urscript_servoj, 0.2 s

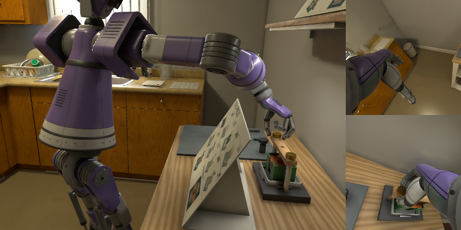R joints 60 93 -70 102 49 -73 100, 338 -585 1013, 0 1 -100, 21 -98 -1, 36, tips 15 21 124, 24 72 125, 6 72 125, -10 40 66. L joints 51 44 -23 121 43 -101 38, 463 227 1121, 0 0 -100, -100 0 0, 96, tips 15 12 123, 21 -106 124, 4 -106 125, -13 -107 122. Torso joints 529. Base. Camera -619 -858 1356, 75 59 -29, 62 -79 2
servoj([1.0554, 1.6249, -1.2155, 1.7838, 0.8635, -1.2802, 1.7446]) # right
rq_move(160) # right
set_thumb([0.015, 0.021, 0.124]) # right
set_index([0.024, 0.072, 0.125]) # right
set_middle([0.006, 0.072, 0.125]) # right
set_ring([-0.010, 0.040, 0.066]) # right
servoj([0.8916, 0.7683, -0.4041, 2.1065, 0.7434, -1.7595, 0.6564]) # left
rq_move(0) # left
set_thumb([0.015, 0.012, 0.123]) # left
set_index([0.021, -0.106, 0.124]) # left
set_middle([0.004, -0.106, 0.125]) # left
set_ring([-0.013, -0.107, 0.122]) # left
set_torso([0.529])
set_base([0.000, 0.000, 0.0000])

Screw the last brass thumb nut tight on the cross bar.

servoj([1.0562, 1.6257, -1.2152, 1.7828, 0.8653, -1.2793, 1.7482]) # right
rq_move(169) # right
set_thumb([0.015, 0.023, 0.124]) # right
set_index([0.024, 0.069, 0.125]) # right
set_middle([0.006, 0.069, 0.125]) # right
set_base([0.000, 0.000, 0.0002])
